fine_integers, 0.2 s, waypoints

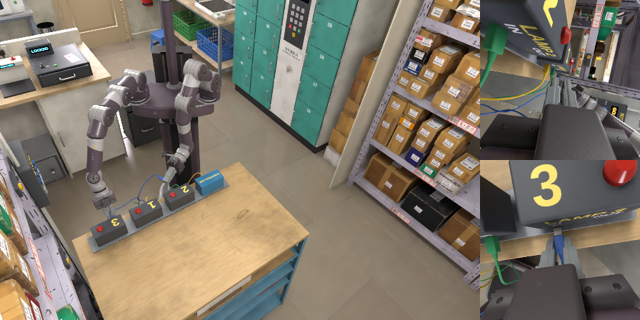R 611 -296 42, 39 22 -89, 50 -86 0, 15. L 446 -41 106, 85 -46 -26, 19 -19 96, 7. Base. Camera 1580 153 1358, -71 11 -70, 10 99 5
61093,-29590,4215,-28465,-7731,-6742,1477,44591,-4116,10626,16760,9104,8022,677,0,0,0

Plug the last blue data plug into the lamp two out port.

61840,-29123,4297,-28468,-7730,-6743,0,44510,-4134,10665,16754,9098,8018,45,-1,2,-1
